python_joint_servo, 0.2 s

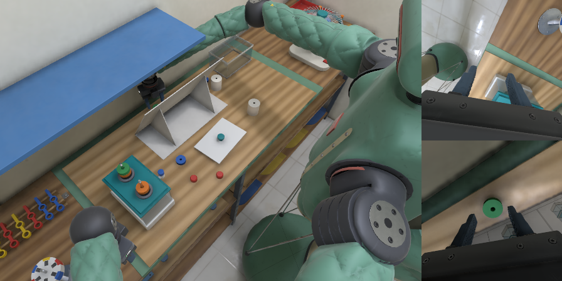R joints 79 34 -99 82 -97 74 -97, 876 -170 54, 0 0 -100, -55 -83 0, 60. L joints 112 84 -118 129 87 -83 -48, 551 455 251, 0 0 -100, 100 -6 0, 56. Torso joints 773. Base. Camera 261 507 1021, 25 -51 -82, -90 -43 0
right.servo_j([1.387, 0.592, -1.731, 1.432, -1.694, 1.287, -1.688])
right.gripper.move(0.060)
left.servo_j([1.949, 1.463, -2.055, 2.253, 1.525, -1.452, -0.842])
left.gripper.move(0.056)
torso.move(0.773)
base.move(0.000, 0.000, 0.000)

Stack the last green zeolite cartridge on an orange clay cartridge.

right.servo_j([1.378, 0.590, -1.733, 1.423, -1.699, 1.279, -1.693])
left.servo_j([1.948, 1.463, -2.055, 2.252, 1.525, -1.451, -0.844])
base.move(0.000, 0.000, -0.001)
